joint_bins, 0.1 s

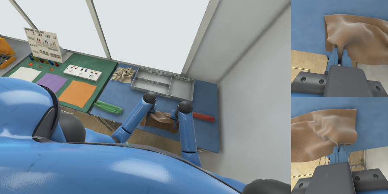R joints -18 -2 110 0 -108 18, 400 -109 128, 0 0 -100, 0 -100 0, 3. L joints -21 -1 109 0 -108 22, 403 88 129, 0 -1 -100, 1 -100 1, 12. Torso joints 806. Base. Camera 94 20 896, 49 15 -86, 29 -96 0

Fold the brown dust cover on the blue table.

130 133 124 128 127 126 2 130 132 125 128 127 126 18 128 128 128 128
